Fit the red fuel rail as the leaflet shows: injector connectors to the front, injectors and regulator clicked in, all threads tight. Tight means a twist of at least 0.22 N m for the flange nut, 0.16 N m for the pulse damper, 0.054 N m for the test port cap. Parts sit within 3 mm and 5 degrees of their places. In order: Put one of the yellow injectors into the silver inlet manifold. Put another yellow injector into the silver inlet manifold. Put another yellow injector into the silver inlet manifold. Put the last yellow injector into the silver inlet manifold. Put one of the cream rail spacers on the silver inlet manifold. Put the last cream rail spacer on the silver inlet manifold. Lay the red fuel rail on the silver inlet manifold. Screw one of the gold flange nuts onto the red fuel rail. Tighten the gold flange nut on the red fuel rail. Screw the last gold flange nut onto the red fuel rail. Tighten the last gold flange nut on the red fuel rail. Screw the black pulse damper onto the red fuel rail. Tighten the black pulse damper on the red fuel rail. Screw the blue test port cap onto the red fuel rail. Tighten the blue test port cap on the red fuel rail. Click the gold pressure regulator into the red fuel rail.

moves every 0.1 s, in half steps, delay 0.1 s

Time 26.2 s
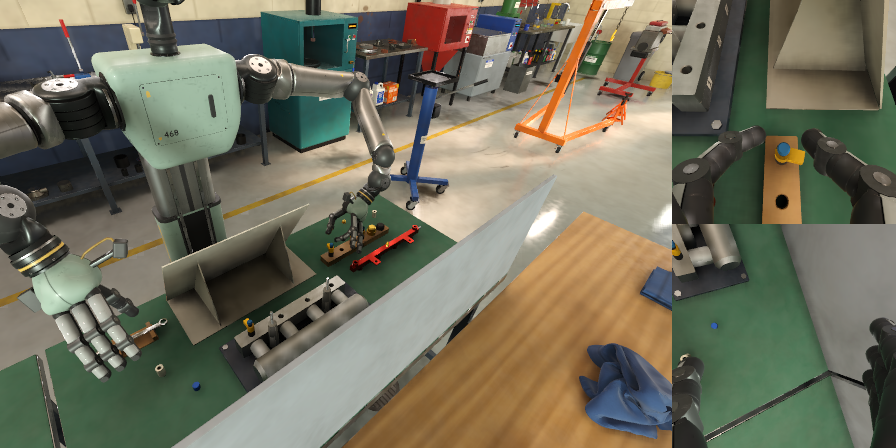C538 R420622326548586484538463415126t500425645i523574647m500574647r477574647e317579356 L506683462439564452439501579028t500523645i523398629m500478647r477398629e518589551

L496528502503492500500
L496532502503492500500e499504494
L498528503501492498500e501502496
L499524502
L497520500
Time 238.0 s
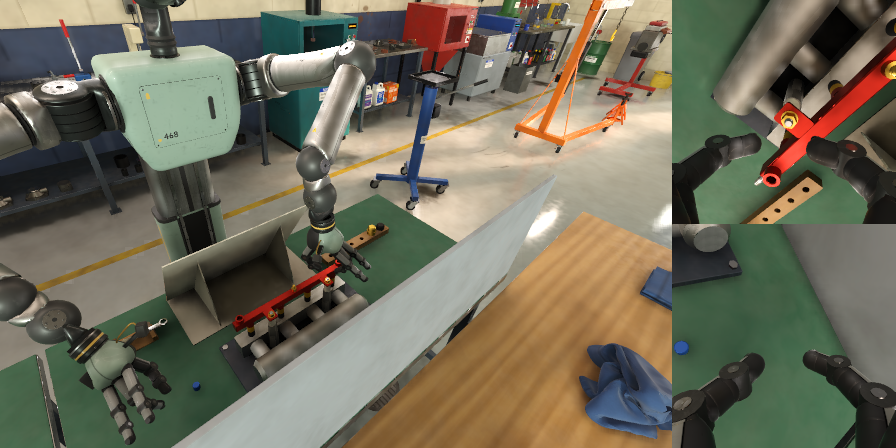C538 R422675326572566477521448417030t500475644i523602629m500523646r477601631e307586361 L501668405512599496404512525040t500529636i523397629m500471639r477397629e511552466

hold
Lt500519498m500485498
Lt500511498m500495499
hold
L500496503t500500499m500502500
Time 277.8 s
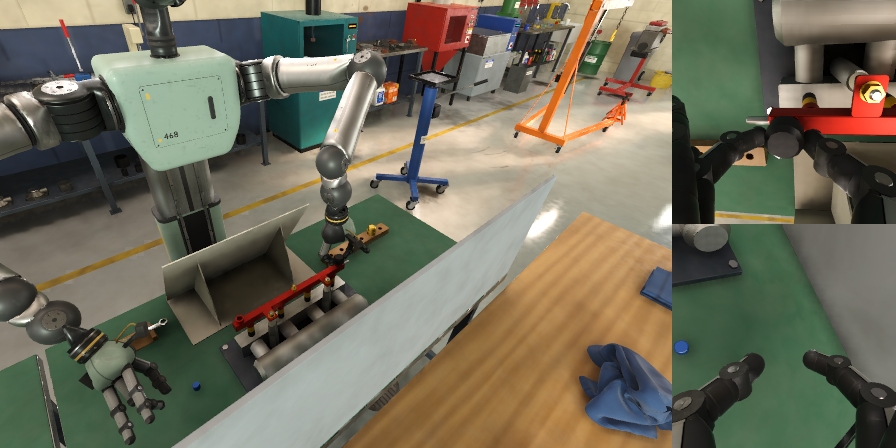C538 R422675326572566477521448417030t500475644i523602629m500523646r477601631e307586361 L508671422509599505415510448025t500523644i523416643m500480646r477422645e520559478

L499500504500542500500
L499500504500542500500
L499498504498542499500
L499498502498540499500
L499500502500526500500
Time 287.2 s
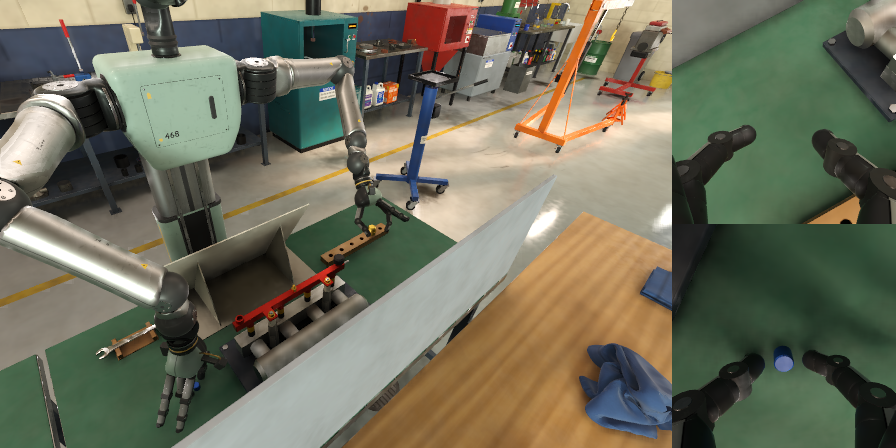C538 R426705347500600490483490402027t500476644i523602629m500521646r477600631e370584350 L541677463530567432405524481044t500532645i523401632m500470647r477397629e505582571

Rt500502500m500497499
Rt500507498i500497503m500489496r500500499
Rt500512495i500494505m500480491r500497502
Rt500516493i500494505m500477489r500495504
Ri500494505r500495504
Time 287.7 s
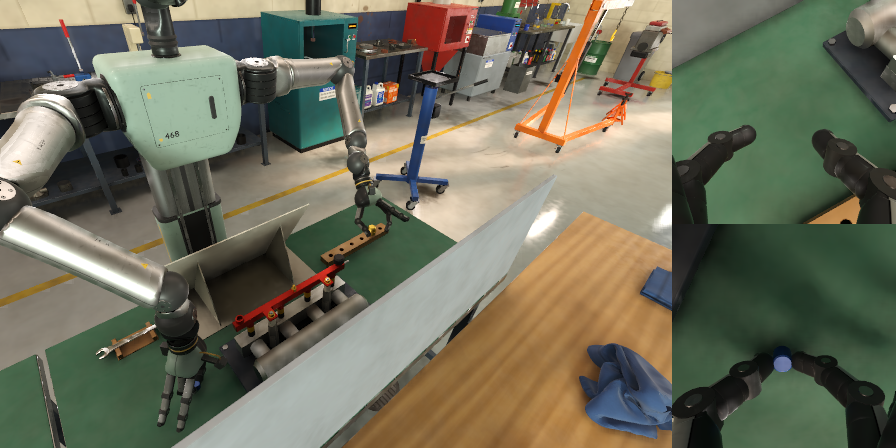C538 R426705347500600490483490402011t500484644i523600632m500512645r477597634e370584350 L541677463530567432405524481044t500532645i523401632m500470647r477397629e505582571

Rt500516493i500494505r500497502
Ri500493505r500498502
Rr500498501
Rr500498501
Ri500496502
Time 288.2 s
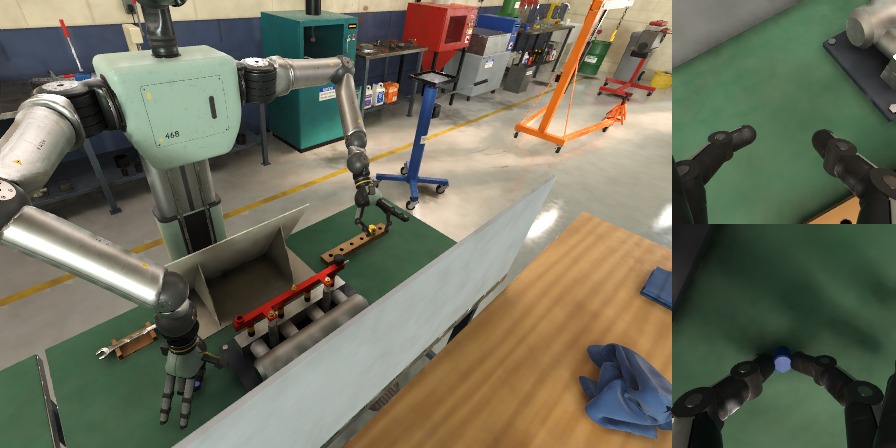C538 R426705347500600490483490402010t500484644i523590639m500512645r477590639e370584350 L541677463530567432405524481044t500532645i523401632m500470647r477397629e505582571

R497496500
R499480502i500495503
R499460502i500495503
R502436504500496500500
R506418509500494500500
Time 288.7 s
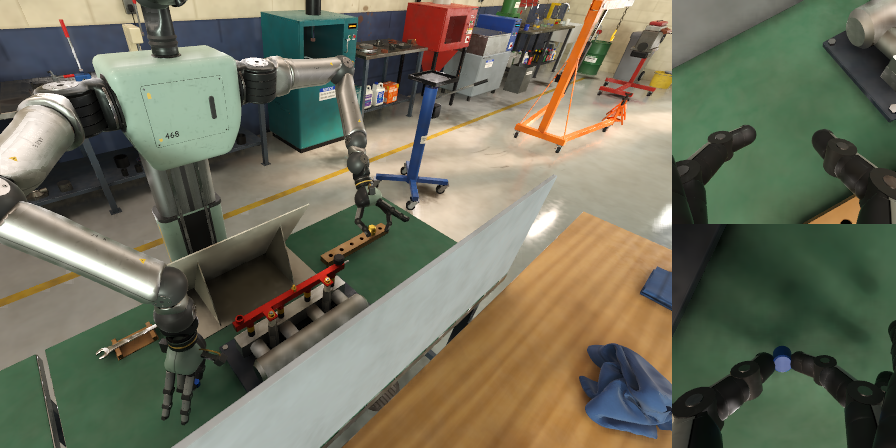C538 R426701347500600490483490402010t500484644i523584643m500512645r477584643e369582350 L541677463530567432405524481044t500532645i523401632m500470647r477397629e505582571

R516406519500492500500
R525404527502492501500e513440506
R540406538502490501500
R548418546502486501500
R558428556500484500500
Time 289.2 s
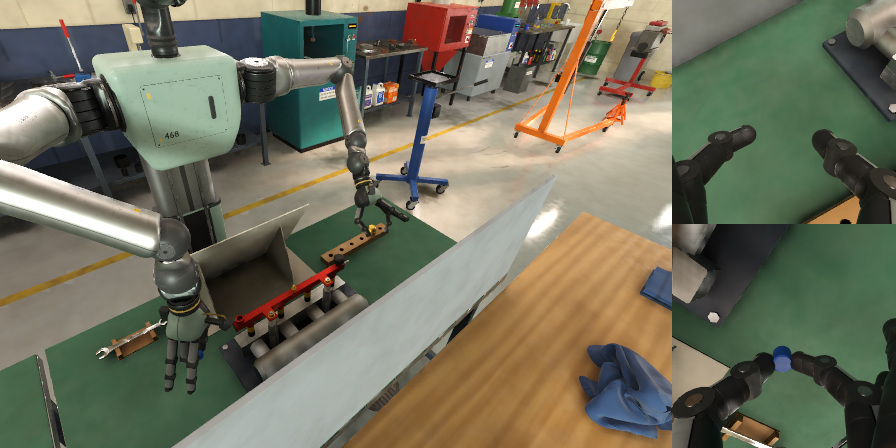C538 R432677353501599490490490401010t500484644i523582644m500512645r477584643e369566351 L541676463530567432405524481044t500532645i523401632m500470647r477397629e505582571

R564440562500484500500
R569454568502484501500
R572464571502484501500
R576476573500486500500
R576486573500486500500
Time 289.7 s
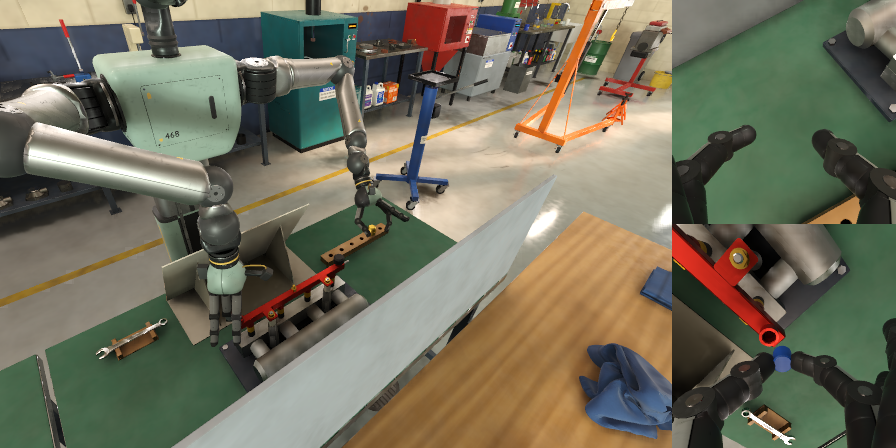C538 R450662371501600490506490401010t500484644i523582644m500512645r477584643e385558357 L541677463530567432405524481044t500532645i523401632m500470647r477397629e505582571

R576498576500484500500
R576504576501484498500
R569512568501486498500
R561518560500490500500
R547518545500492500500
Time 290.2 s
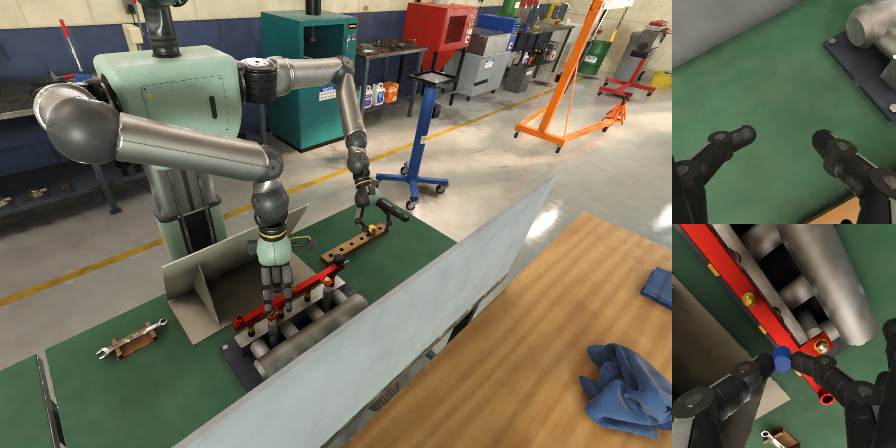C538 R471662391502600491520491402010t500484644i523582644m500512645r477584643e407560371 L541677463530567432405524481044t500532645i523401632m500470647r477397629e505582571

R530516531500494497500
R511508515
hold
hold
hold
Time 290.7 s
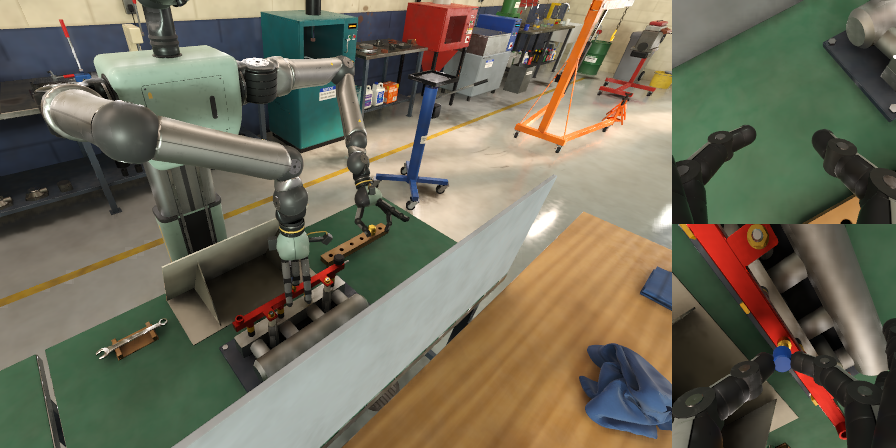C538 R479665399503600491524490403010t500484644i523582644m500512645r477584643e415563377 L541677463530567432405524481044t500532645i523401632m500470647r477397629e505582571

R497506498502500501500
R496512495502500504500
R496514495
R497512498
R496510499
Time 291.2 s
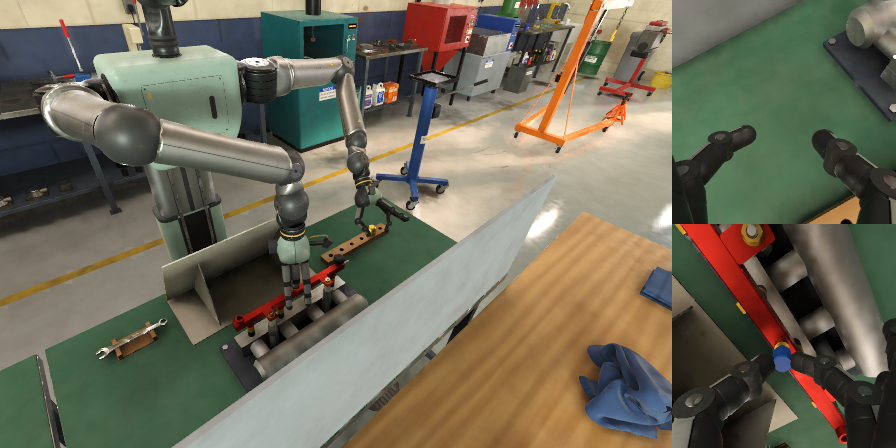C538 R479667398501600492524492403010t500484644i523582644m500512645r477584643e416565378 L541677463530567432405524481044t500532645i523401632m500470647r477397629e505582571

R496508499
R497506500t500516493m500479491
hold
R497502500
hold
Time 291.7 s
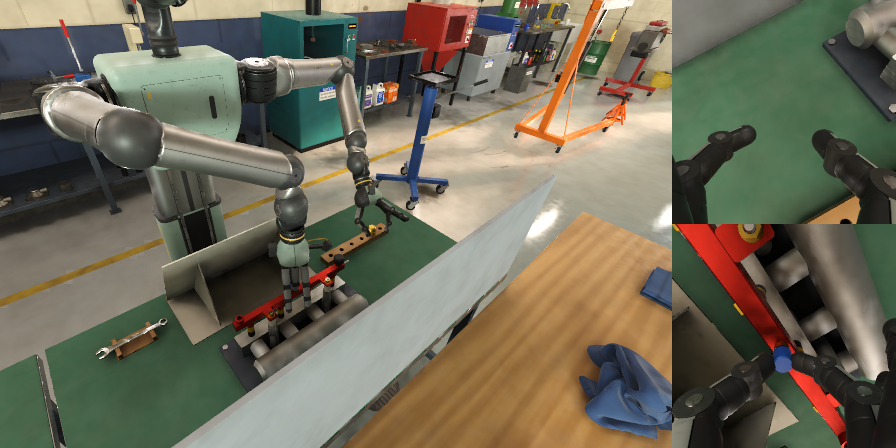C538 R479669398501600492524492403010t500485644i523582644m500512646r477584643e416566378 L541676463530567432405524481044t500532645i523401632m500470647r477397629e505582571

hold
R498502499500544500500
R498502499500590500500
R497502500500606500500e514510515
R498502499500608500500
R498500499500608500500e509508509 L497498500
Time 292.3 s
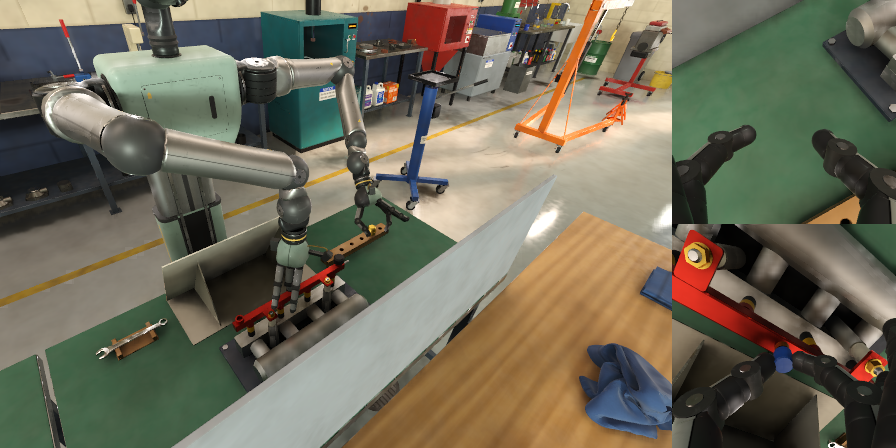C538 R479670398497600493471492404010t500485644i523582644m500512646r477584643e417568378 L541677463530567432405524481044t500532645i523401632m500470647r477397629e505582571

R497500500500608500500e507500507
R497500500500608500500e505500506
R498500499500606500500e502506501
R497500500500608500500e498512496
R496500499500608500500e496508495
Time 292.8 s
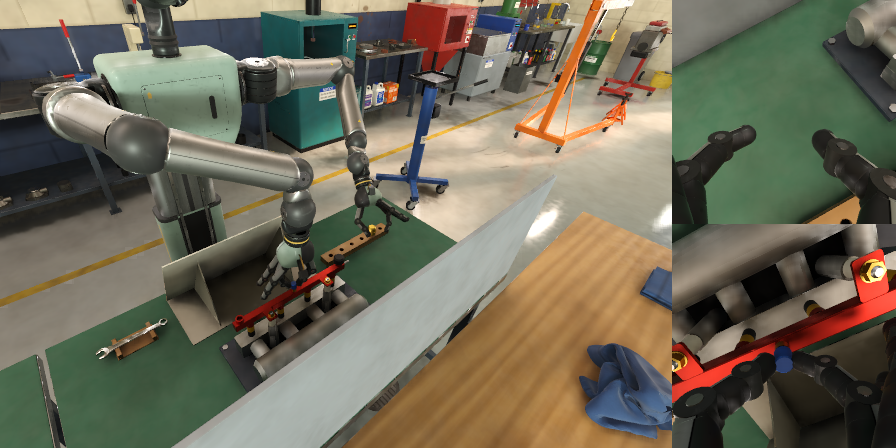C538 R479670398494600498404493474010t500485644i523582644m500513646r477584643e418569379 L541677463530567432405524481044t500532645i523401632m500470647r477397629e505582571

R496500499500608500500t500514494m500477489
R497500500500606500500e491508489
R496500499500606500500
R497500500500606500500e487516484
R496500502502606501500e488508486
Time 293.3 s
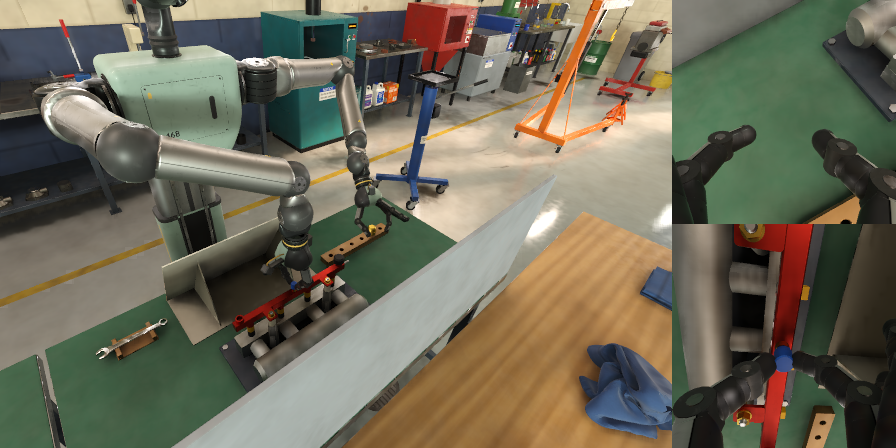C538 R479669398497600504427495568010t500485644i523582644m500513646r477584643e415572375 L541677463530567432405524481044t500532645i523401632m500470647r477397629e505582571

R496500502500606500500e488508486
R497500500500606500500e488506486
R496500502500608500500
R496500502500606500500e491510491
R499500502500608500500e497504498
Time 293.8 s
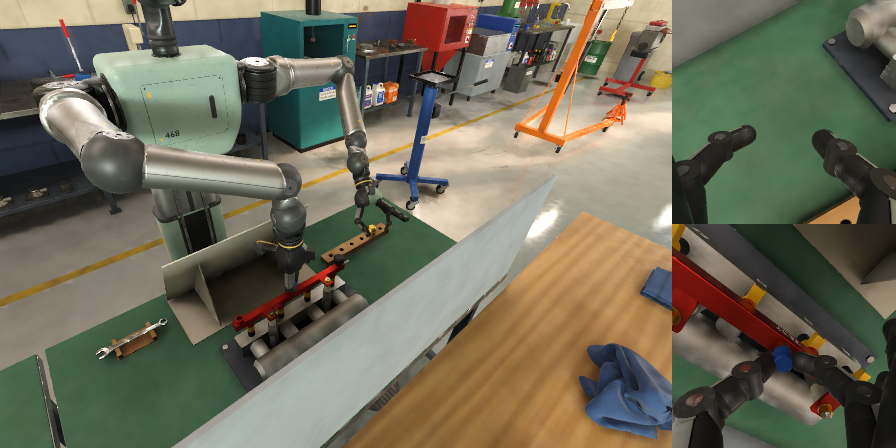C538 R479669398503600505518495598010t500485644i523582644m500513646r477584643e410574371 L541677463530567432405524481044t500532645i523401632m500470647r477397629e505582571

R499500502500606500500e498502496
R498500503500606500500e502504501
R499500502500608500500e505500503
R499500502501606498500e505502506
R499500502501606498500e509492509
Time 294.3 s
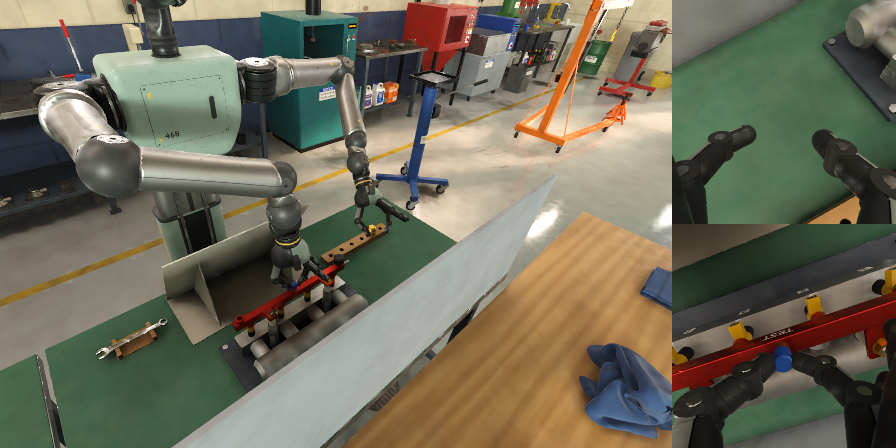C538 R479669398507600500593493536009t500485644i523582644m500512646r477584643e409575370 L541676463530567432405524481044t500532645i523401632m500470647r477397629e505582571

R499502502500606500500
R499500502500606500500e516504516
R499500502500598500500e517496517
R499500502500562500500
hold
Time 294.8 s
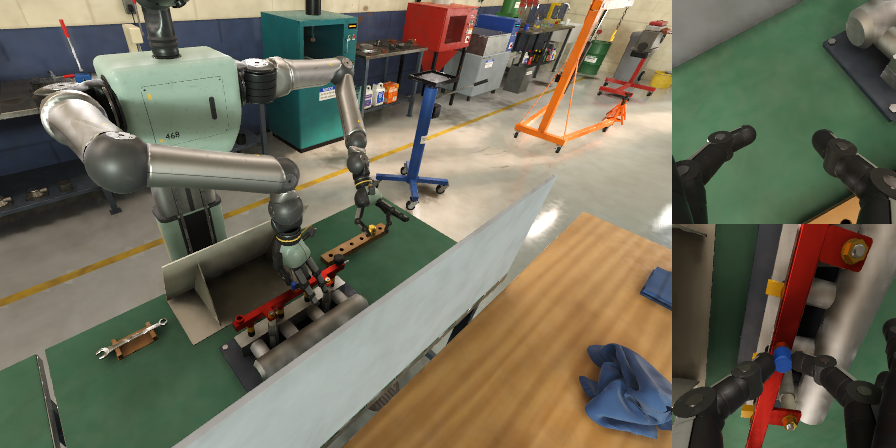C538 R479669398506600494581492442010t500485644i523582644m500512646r477584643e412574372 L541677463530567432405524481044t500532645i523401632m500470647r477397629e505582572

hold
R500500500500500500500
hold
hold
Rt500512495m500483493r500504498
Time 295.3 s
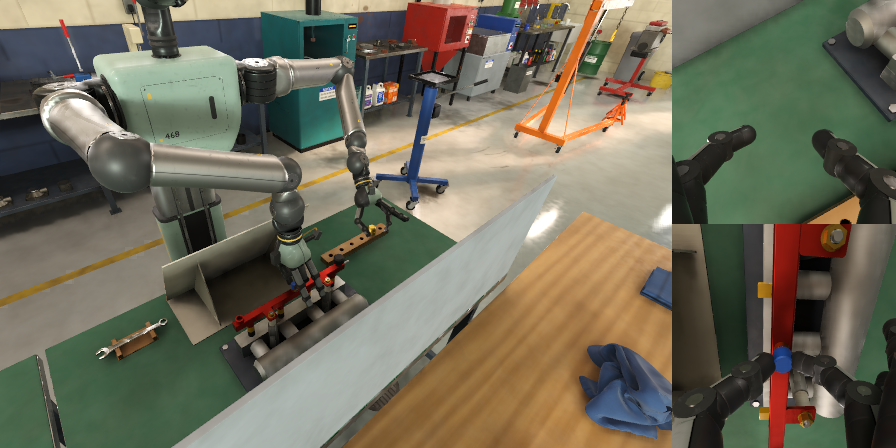C538 R479669398505600493575492434010t500485644i523582644m500512646r477584643e412574373 L541677463530567432405524481044t500532645i523401632m500470647r477397629e505582572

Rt500504499m500494498r500501499
Rt500499500m500501500r500499500
hold
Rm500501500
R497500500t500500499m500501500r500502499
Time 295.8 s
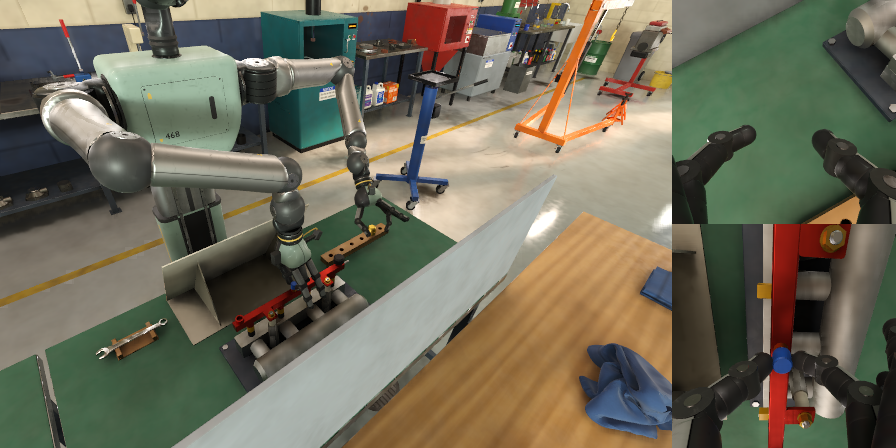C538 R479670398505600493575492434013t500482644i523582644m500514646r477584643e413574373 L541677463530567432405524481044t500532645i523401632m500470647r477397629e505582572

Rt500497500i500504498m500504500r500504498
hold
Rt500497500
Rt500499500i500506496m500502500r500505497
Ri500509494r500509493
Ri500509493r500511492
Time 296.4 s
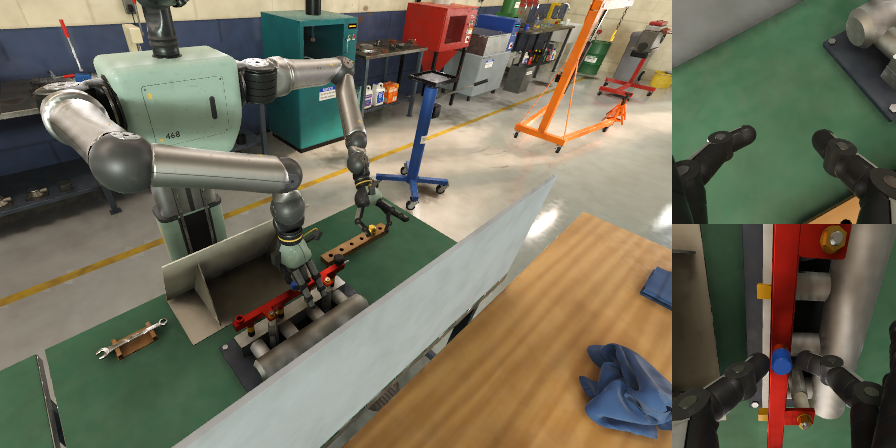C538 R480670398505600493575492434020t500479644i523586641m500518646r477589640e412574373 L541677463530567432405524481044t500532645i523401632m500470647r477397629e505582572

R496498502500500497500t500500501i500509493m500501501
R494498501i500509493r500507494
R494498501500492497500i500507494m500501500
R496498502500456497500i500504496r500503497
R497498500501418498500e493480495
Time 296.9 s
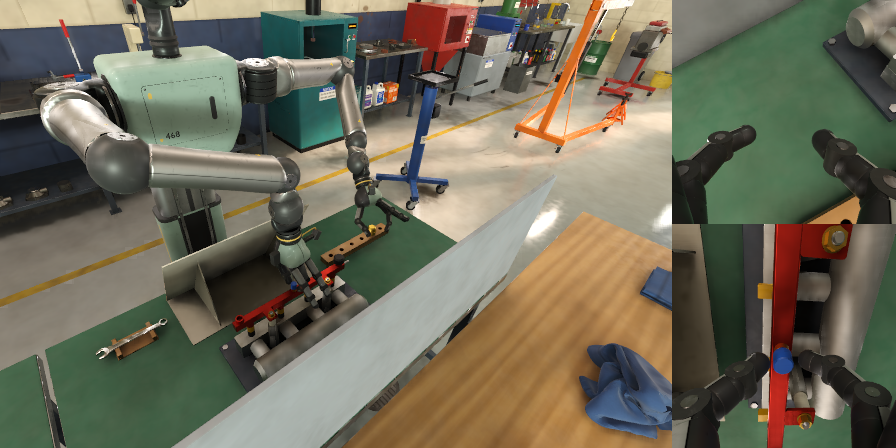C538 R479670398507600493576490436022t500479645i523601630m500519647r477601631e412574372 L541677463530567432405524481044t500532645i523401632m500470647r477397629e505582572

R496496499501400498500
R497496498501398498500i500502498
R497500498500398500500e503472507
R498498499500398500500i500502498
R497496500500398500500
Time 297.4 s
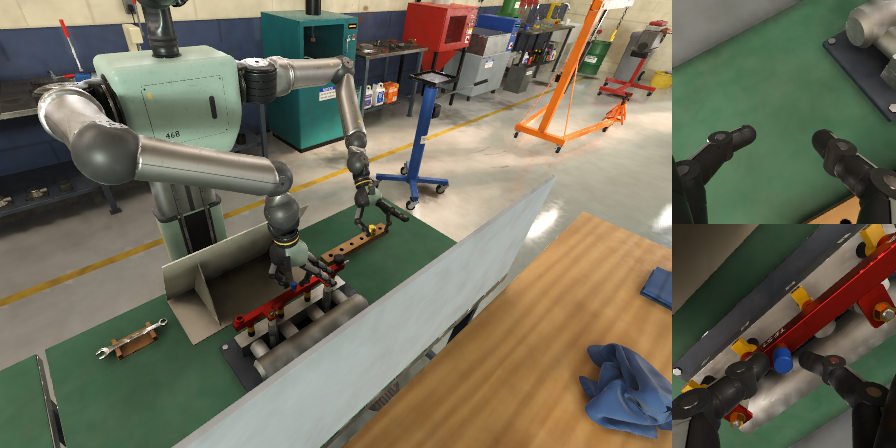C538 R479670398509600500598491518022t500479645i523597634m500519646r477602629e410568371 L541677463530567432405524481044t500532645i523401632m500470647r477397629e505582572

R497498500500398500500i500503498
R498498499501398498500e517474522
R498498499501396498500i500504497
R497498500500398500500i500505496
R497498500500398500500
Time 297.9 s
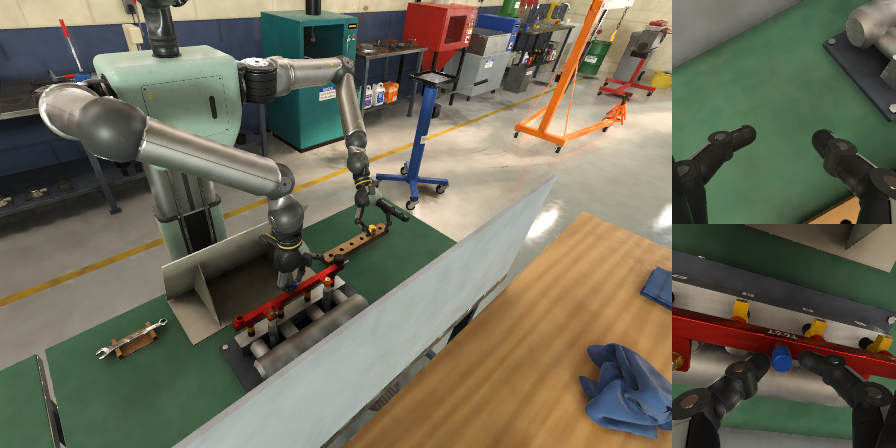C538 R479670398504600507540492591022t500479645i523599632m500519646r477602629e412560375 L541677463530567432405524481044t500532645i523401632m500470647r477397629e505582571

R497498500500398500500e524488532
R497500500500396500500e520500524
R497500500500398500500e519512518
R497500500500398500500e517518514
R497502500500398500500e515518513
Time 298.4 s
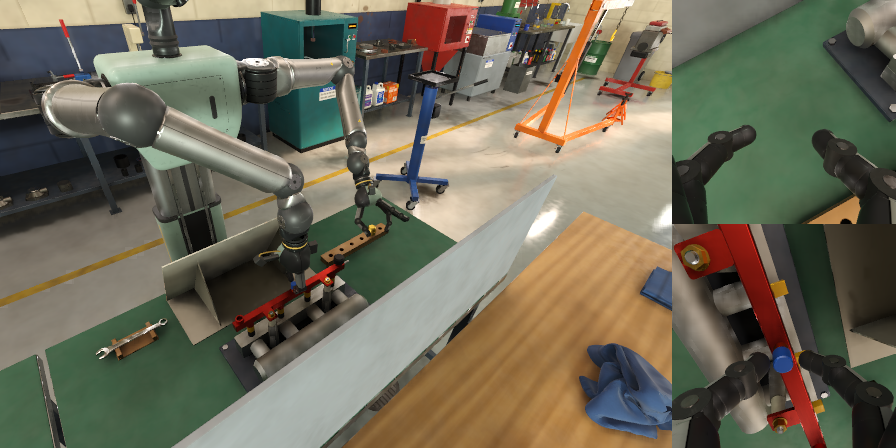C538 R479670398495600506447492584022t500479645i523603629m500519646r477602629e418558382 L541677463530567432405524481044t500532645i523401632m500470647r477397629e505582571

R497500500500398500500e516512516
R496498502500398500500e514510515
R496500502500396500500e509512509
R496500502500398500500e507510507
R496500502500396500500e507500510
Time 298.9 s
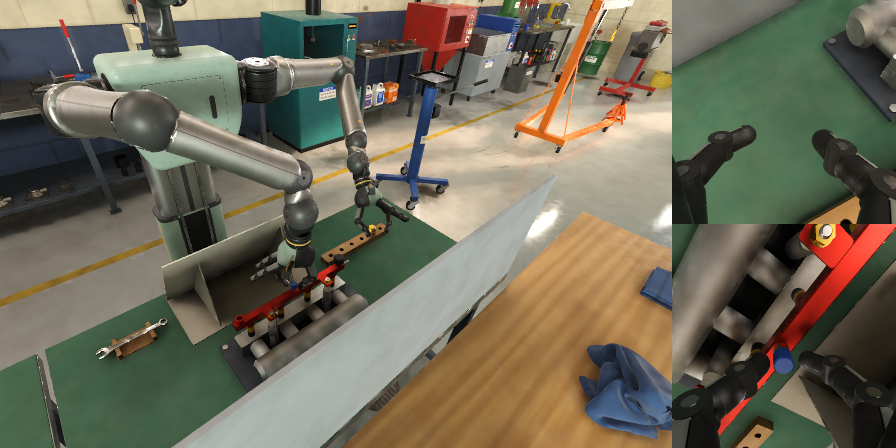C538 R479671398491600498400491504022t500479645i523603629m500519646r477602629e421561384 L541677463530567432405524481044t500532645i523401632m500470647r477397629e505582571

R494498501500398500500e504494508
R497498500500404500500e500496503
R496498502500442500500
R497498500500480500500
hold
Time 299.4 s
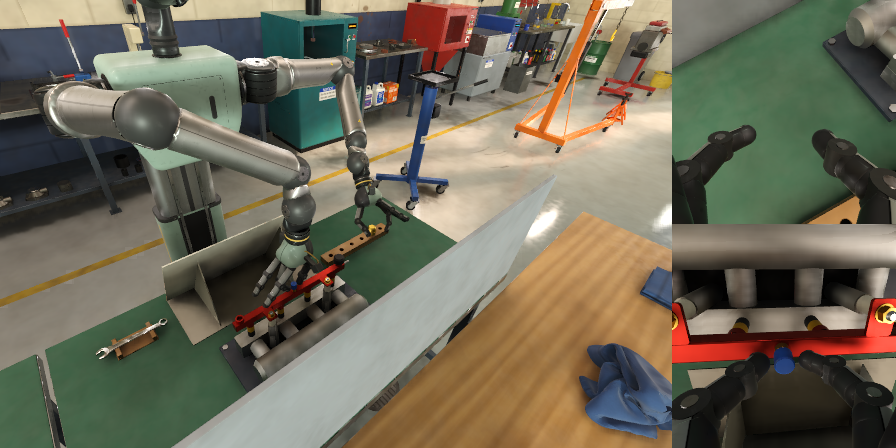C538 R479671398494599491431490428022t500479645i523603629m500519646r477602629e421560385 L541677463530567432405524481044t500532645i523401632m500470647r477397629e505582571

hold
R496496499501502498500t500502500m500499500
Rt500506500m500496500
R497496500501500498500
Rt500506500m500496500
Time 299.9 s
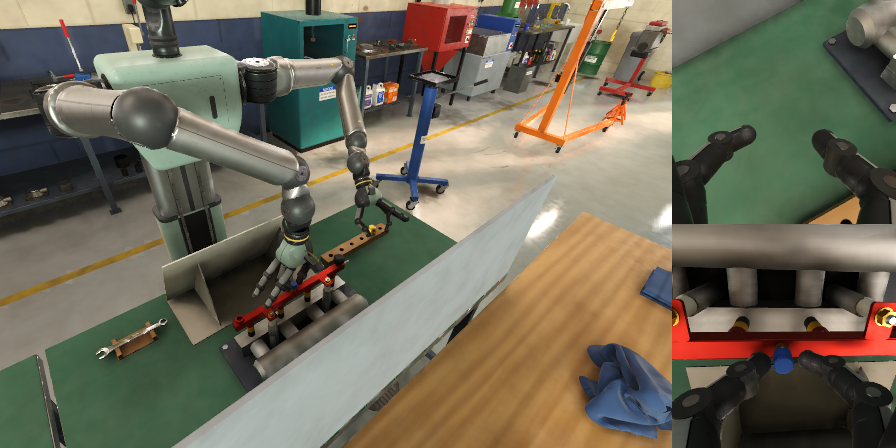C538 R479670398494600492432490427019t500481645i523603629m500518646r477602629e420560385 L541677463530567432405524481044t500532645i523401632m500470647r477397629e505582571

Rm500496500
Rt500500499m500495500
Rt500506498i500499501m500493498
R496498499500508500500t500514494i500496503m500482492r500496504
R496498499500542500500t500521490i500494505m500473485r500494505
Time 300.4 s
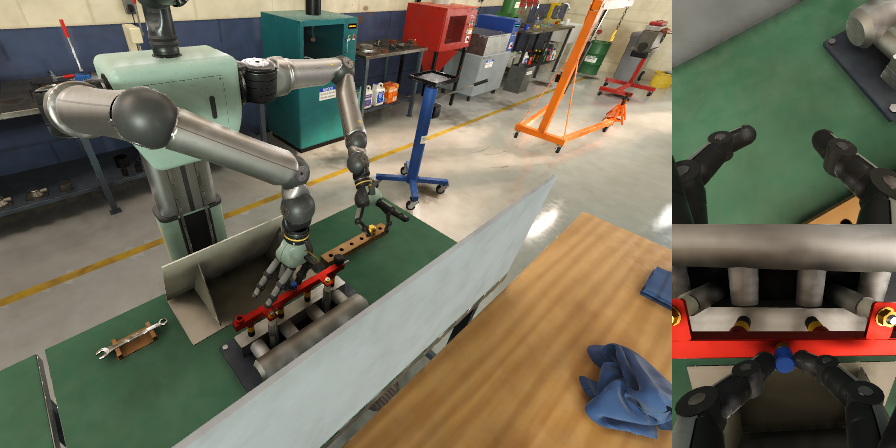C538 R479670398495600492432491428011t500485645i523602629m500514647r477602629e420560385 L541677463530567432405524481044t500532645i523401632m500470647r477397629e505582571

R497498498500580500500i500494505r500494505
R497498498500598500500i500494505m500474487r500494505
R496498499500600500500t500519491i500494505r500494505
R496498499498600499500i500493505r500493505
R496498499498602499500i500494504
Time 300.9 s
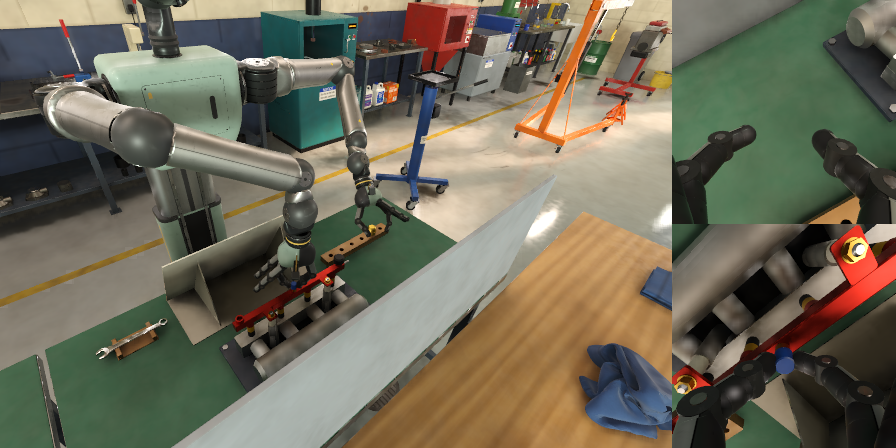C538 R479670398492600498400492498009t500486645i523593637m500513646r477594637e419567381 L541677463530567432405524481044t500532645i523401632m500470647r477397629e505582572

R496496499500600500500e493512490
R494496501500600500500i500496502r500496502
R494496501500600500500i500496502r500495503e487514484
R494496501501602498500i500496502r500495503e486504485
R494496501500602500500i500495502r500495503
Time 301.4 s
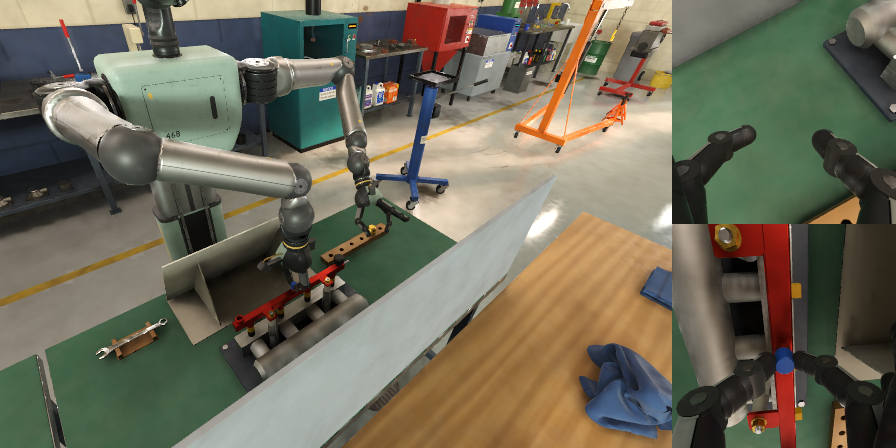C538 R479670398496600505440494580009t500486645i523585642m500513646r477586642e415572376 L541677463530567432405524481044t500532645i523401632m500470647r477397629e505582572

R496496502500602500500i500495502m500475487e486518485
R496496502501600498500t500518492i500495502r500498501e483512483
R496496502501600498500i500496502
R496496502500600500500e489502488
R496496502500600500500e493496493
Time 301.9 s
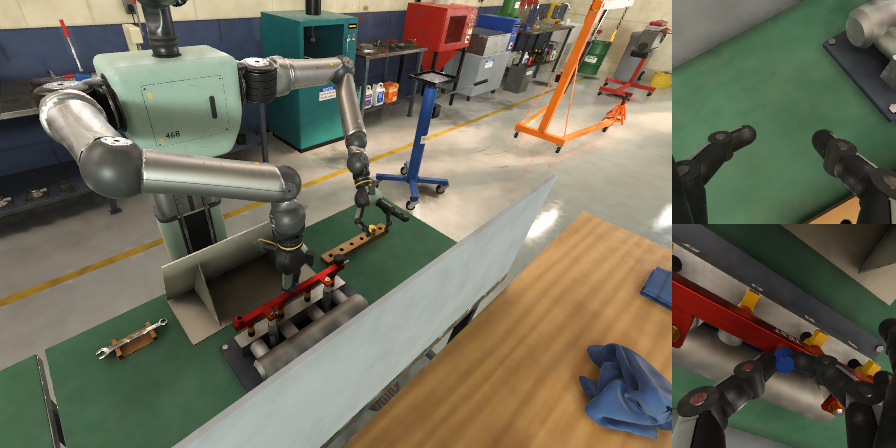C538 R479670398503600506531493595009t500486645i523578645m500513646r477582644e410576370 L541677463530567432405524481044t500532645i523401632m500470647r477397629e505582571

R497496500500602500500
R497496500501602498500e495504497 Le502502497
R499496502501600498500e500496500
R499496502500600500500e507494505
R499496502500602500500e510498510
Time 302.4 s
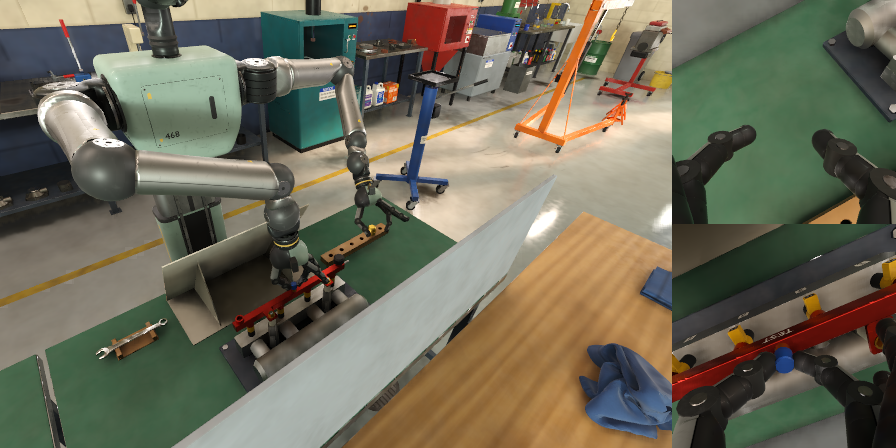C538 R479670398509600501595491529009t500486645i523577645m500513646r477582644e408576369 L541677463530567432405524481044t500532645i523401632m500470647r477397629e505582572

R499496502500600500500e512496511
R499496502501600498500e510504510
R499496502501594498500t500518492m500476488r500499500
R497498500500558500500
R498498499500522500500
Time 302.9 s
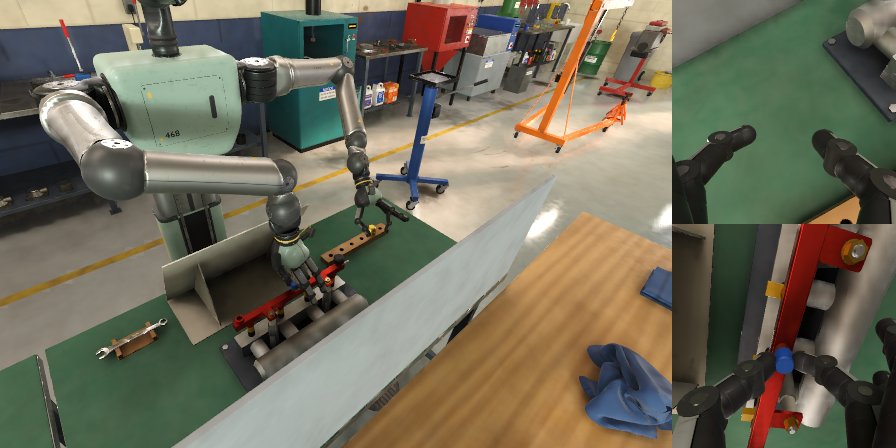C538 R479670398508600494582490444009t500486645i523577645m500513646r477581644e410577370 L541677463530567432405524481044t500532645i523401632m500470647r477397629e505582571

Rr500498501
hold
Rt500513495m500482492
Rt500505499m500494498r500501500
Rt500499500m500501500
Rr500501499
R497498500t500500499m500501500
Rt500500499
Rt500498499m500503500
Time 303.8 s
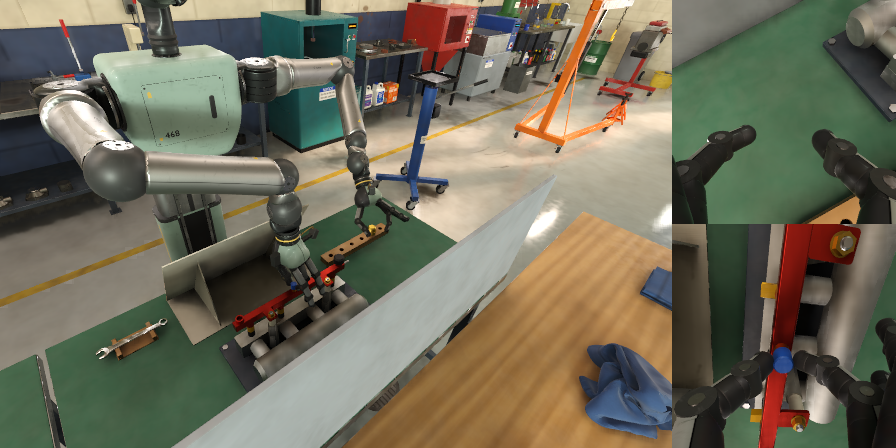C538 R479670398508600494580490441014t500483645i523577645m500515646r477580644e410577371 L541677463530567432405524481044t500532645i523401632m500470647r477397629e505582571

Rt500495499i500508496m500504500r500508496
Ri500516491r500513492
Rt500497500i500519488r500514492
Ri500515490r500513491
Ri500510493r500510492
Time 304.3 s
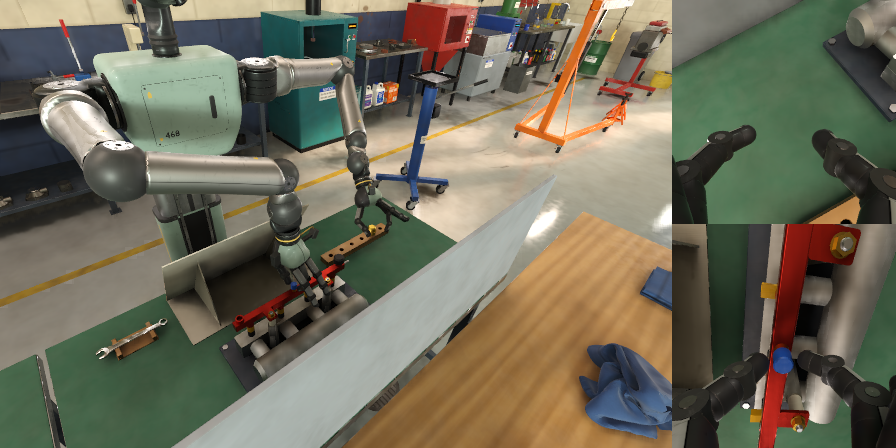C538 R479670398508600494580490441022t500479645i523594636m500519646r477594636e410577371 L541677463530567432405524481044t500532645i523401632m500470647r477397629e505582571

Ri500506495
hold
R496498502500492500500i500501499r500507494
R496498502500456500500i500504496e500484500
R496498499500418500500i500504496r500504496
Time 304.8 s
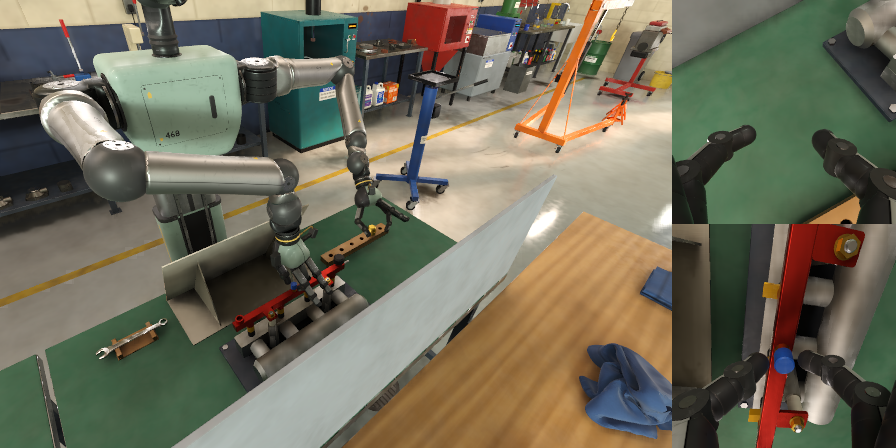C538 R479670398508600495584490446022t500479645i523599632m500519647r477600632e410577371 L541677463530567432405524481044t500532645i523401632m500470647r477397629e505582571

R497498498500400500500
R496498499500398500500i500504496
R496498499500398500500i500504496e502474504
R498498499500396500500
R498498499501398498500
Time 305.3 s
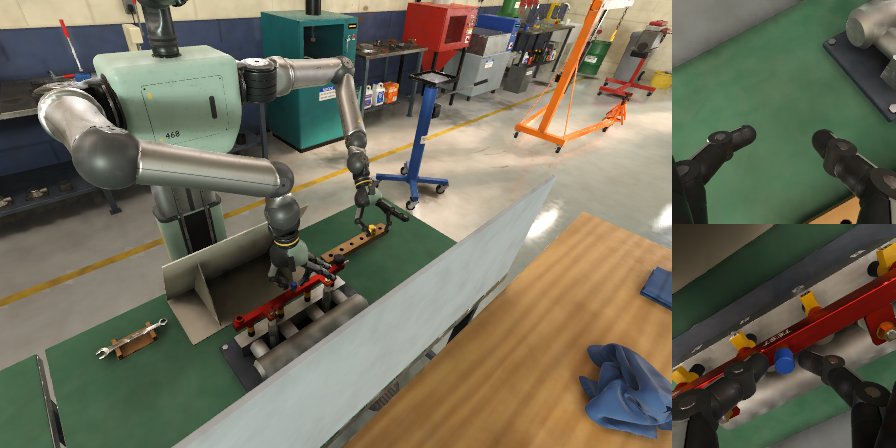C538 R479670398508600501593492536022t500479645i523599632m500519647r477602629e409571370 L541677463530567432405524481044t500532645i523401632m500470647r477397629e505582572

R497500500501398498500e513474516
R498498499500396500500
R498496499500398500500
R497498500500398500500
R497498500500398500500e525470535
